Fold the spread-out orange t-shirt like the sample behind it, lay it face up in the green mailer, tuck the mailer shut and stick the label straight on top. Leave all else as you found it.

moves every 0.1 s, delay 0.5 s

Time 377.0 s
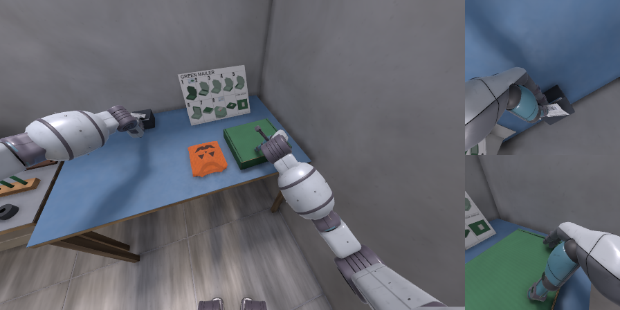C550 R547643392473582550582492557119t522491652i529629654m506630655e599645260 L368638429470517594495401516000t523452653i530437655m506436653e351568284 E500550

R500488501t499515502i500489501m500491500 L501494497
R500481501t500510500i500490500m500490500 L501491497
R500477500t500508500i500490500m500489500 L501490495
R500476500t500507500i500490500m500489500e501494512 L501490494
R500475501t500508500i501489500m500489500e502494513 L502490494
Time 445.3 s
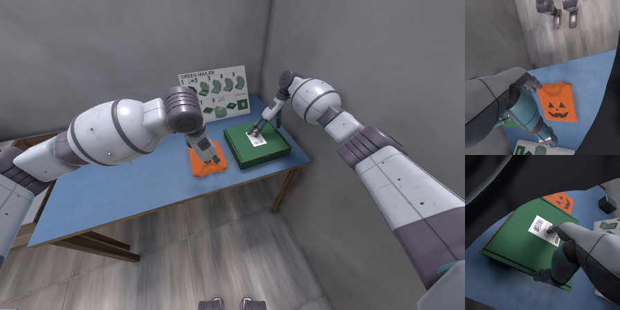C550 R558643421525597506408526470119t521523653i536662634m506691625e597583324 L469612357469564571440429538119t521513652i530370653m506370655e370580301 E500550

Rm501494506
Rm500493508
R500507499
R500505499m500496506
R500503499m500496506
R500499499m500496505
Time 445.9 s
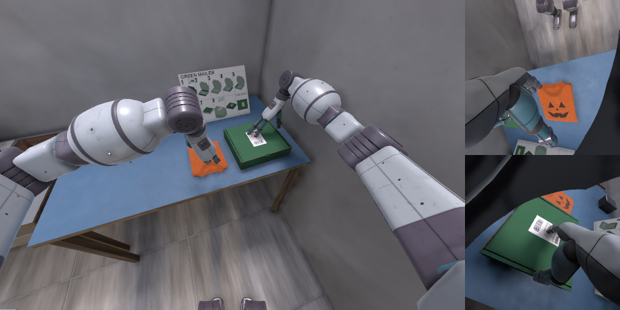C550 R558643421525597506408526470119t521523653i536663634m507690624e597583324 L469612357469564571440429538119t521513652i530370653m506370655e370580301 E500550

R499495499m500496504
R499492500m500503496
R501490502m500504494
R503491504m500504494
R505494507m500499500
R507497509m500498503
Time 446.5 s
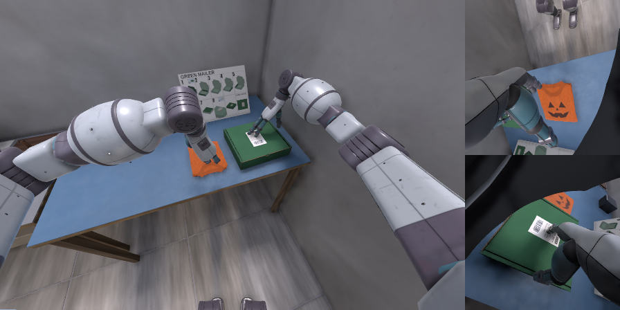C550 R557641420527596507408528471119t521523653i536662634m506689627e598583323 L469612357469564570440429538119t521513652i530370653m506370655e369580301 E500550

R507500510
R507504510
R505508508
R503509505
R502510502
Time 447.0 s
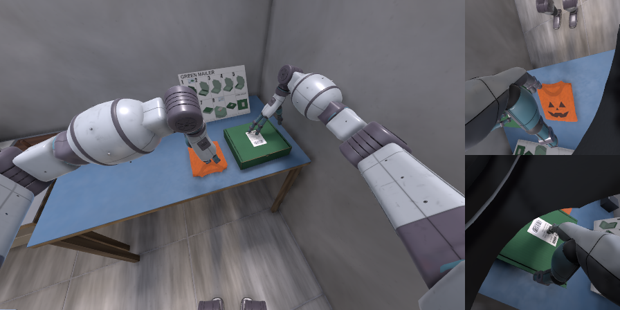C550 R559637422530595508410531471119t521523653i536662634m506691623e597580325 L469612357469564571440429538119t521513652i530370653m506370655e369580301 E500550

R503510501
R502510501
R502511500m500498502
R501512500
R501511500m500496504
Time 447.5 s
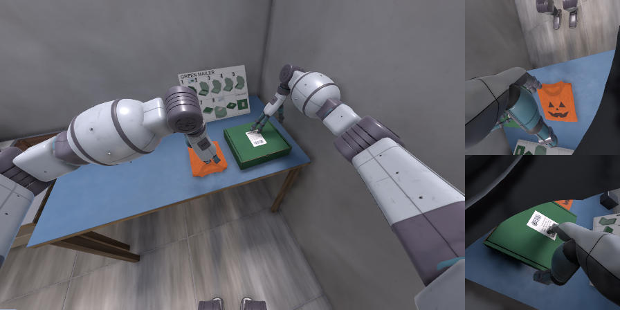C550 R561640426530595507410531471119t521523653i536662634m506690626e593578327 L469612357469564570440429538119t521513652i530370653m506370655e370580301 E500550

R500511500m500494506
Rm500493508
Rm501492509
Rm501494508
hold
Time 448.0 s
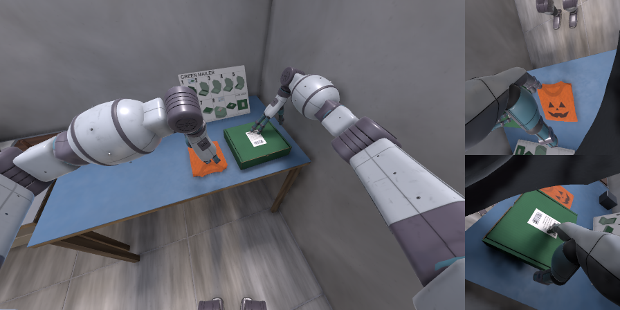C550 R562642427527596507408528471119t521523653i536663633m506691624e592579328 L469612357469564571440429538119t521513652i530370653m506370655e369580301 E500550

hold
hold
Rm501497502
Rm501501499
Rm500502497
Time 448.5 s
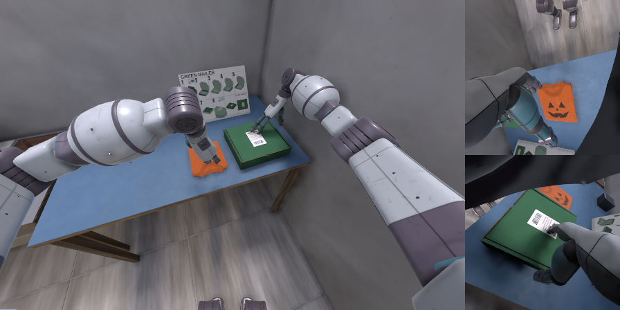C550 R562643426525597507408526470119t521523653i536662634m506690626e592579328 L469612357469564571440429538119t521513652i530370653m506370655e370580301 E500550

R500508500m500500499
Rm500504494
Rm499504494
hold
Rm499504494
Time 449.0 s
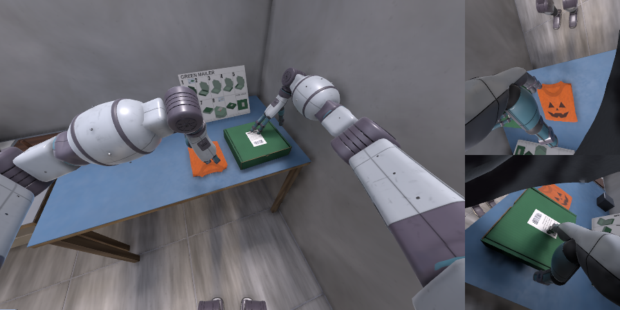C550 R562643426525597507408526471119t521523653i536663633m507692623e592579328 L469612357469564571440429538119t521513652i530370653m506370655e369580301 E500550

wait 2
Rt502500500
R499506500t500500501i500500501m500501499
R499504500t499500500i500501500m500500501
R499501500t499499500
R499498500i500501499
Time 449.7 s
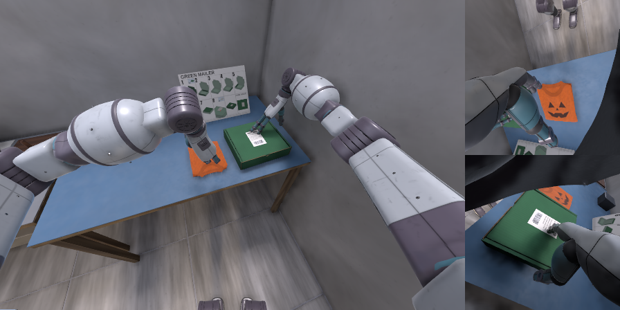C550 R562643426526596506408527470119t521523653i536663633m506694620e592579328 L469612357469564571440429538119t521513652i530370653m506370655e369580301 E500550

R499494500t500498499i500502498
R500490500t500498500i498493506m500487515
R500486500t499496500i497486510m500470525
R500484500t500492500i496481513m500458527
R500484500t499488500i497479512m500462517
R500483499500500501500t498485500i498486508m500471508e506492501
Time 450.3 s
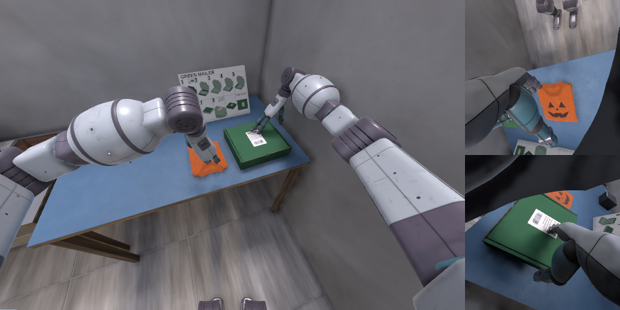C550 R562641426528596507409529471119t521522654i536664634m506693622e593579327 L469612357469564570440429538119t521513652i530370653m506370655e369580301 E500550

R499483498500500502500t500482499i498486506e508493500
R498481496500501503500t502482499i499491504m500489501
R496481494499501503500t502483498m500494500
R495479493499501503500i500497501m500496500
R494478492499500503500m500498500
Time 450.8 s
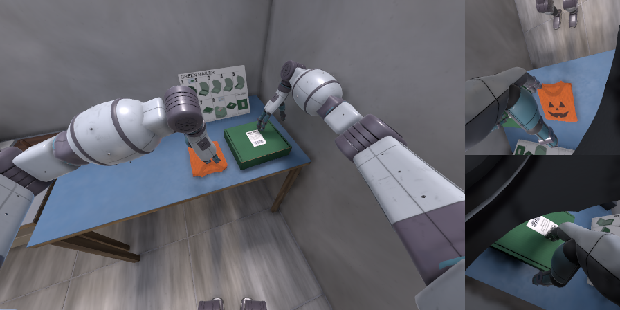C550 R562633426530595508410531471112t520508654i531640649m506643653e595576327 L469612357469564571440429538119t521513652i530370653m506370655e370580301 E500550

R493477490500500503500
R492476489500500503500t500499500
R492476489499500503500
R493477489499500503500
R493480490
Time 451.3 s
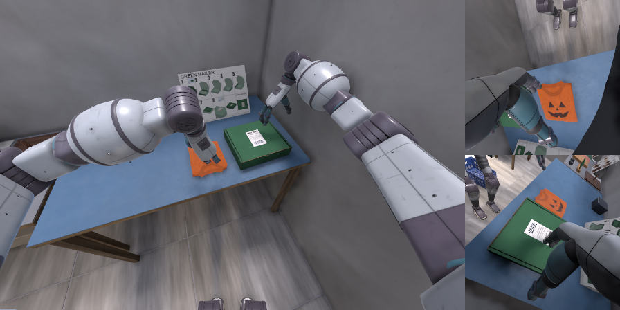C550 R560624423526596507408527472119t521488652i530630653m506631654e599574326 L469612357469564571440429538119t521513652i530370653m506370655e369580301 E500550

R494483491499501502500
R495488494
R498493497
R499498499
hold
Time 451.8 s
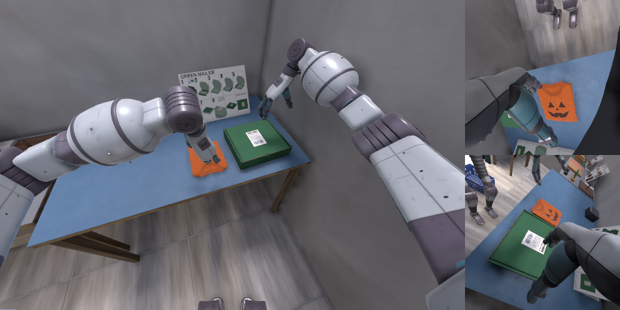C550 R556612418522597507407523471119t521486652i530630653m506631654e604574324 L469612357469564571440429538119t521513652i530370653m506370655e369580301 E500550

hold
R500500500
hold
hold
hold
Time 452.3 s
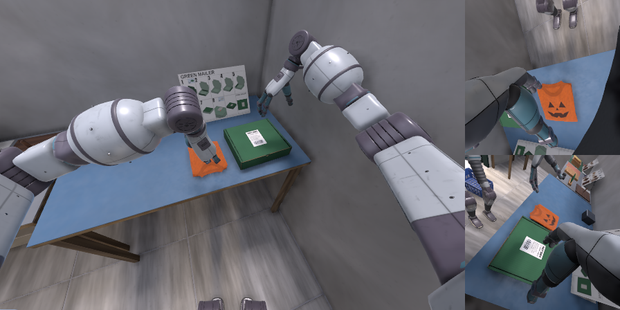C550 R555607415520598506406521472119t521486652i530630653m506631654e605573324 L469612357469564570440429538119t521513652i530370653m506370655e370580301 E500550

hold
hold
hold
hold
hold
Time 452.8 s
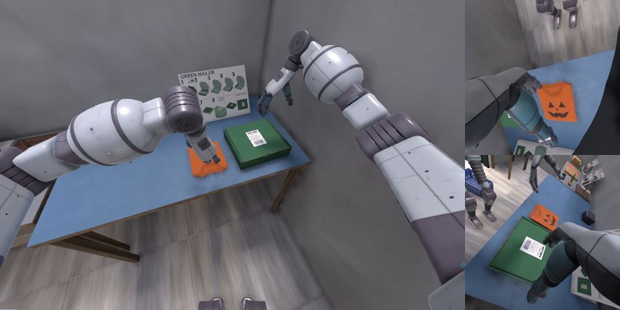C550 R555607415520598506406521472119t521486652i530630653m506631654e605573324 L469612357469564570440429538119t521513652i530370653m506370655e369580301 E500550

hold
hold
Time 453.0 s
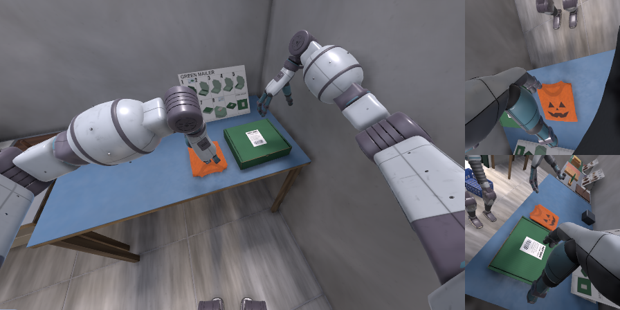C550 R555607415520598506406521472119t521486652i530630653m506631654e605573324 L469612357469564570440429538119t521513652i530370653m506370655e370580301 E500550

hold
hold
hold
hold
hold
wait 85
done
